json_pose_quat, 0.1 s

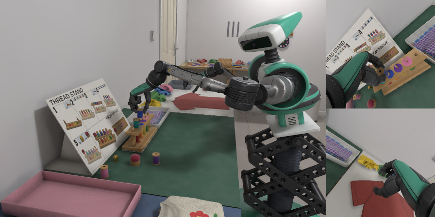R 523 -296 128, 40 -3 -92, 91 -8 40, 47, tips 14 16 124, 21 78 125, 4 78 125, -13 78 122, -28 80 110. L 664 287 154, 4 0 -100, -100 9 -4, 17, tips 16 -30 124, 23 -61 126, 6 -63 125, -10 -43 56, -22 -42 51. Base. Camera 331 1307 496, 21 -93 -30, -97 -22 1
{"right": {"position": [0.523, -0.296, 0.128], "rotation": [0.147, 0.722, 0.661, 0.140], "gripper": 0.047, "thumb": [0.014, 0.016, 0.124], "index": [0.021, 0.078, 0.125], "middle": [0.004, 0.078, 0.125], "ring": [-0.013, 0.078, 0.122], "little": [-0.028, 0.080, 0.110]}, "left": {"position": [0.664, 0.287, 0.154], "rotation": [0.014, -0.674, 0.739, -0.012], "gripper": 0.017, "thumb": [0.016, -0.030, 0.124], "index": [0.023, -0.061, 0.126], "middle": [0.006, -0.063, 0.125], "ring": [-0.010, -0.043, 0.056], "little": [-0.022, -0.042, 0.051]}, "base": [0.000, 0.000, 0.000]}

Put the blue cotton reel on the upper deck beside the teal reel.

{"right": {"position": [0.522, -0.296, 0.129], "thumb": [0.015, 0.016, 0.124], "ring": [-0.012, 0.079, 0.122], "little": [-0.028, 0.079, 0.110]}, "left": {"position": [0.667, 0.286, 0.153], "rotation": [0.015, -0.674, 0.739, -0.013], "gripper": 0.002, "thumb": [0.019, -0.055, 0.115], "index": [0.021, -0.046, 0.120], "middle": [0.005, -0.052, 0.120], "ring": [-0.011, -0.042, 0.056], "little": [-0.021, -0.042, 0.051]}}
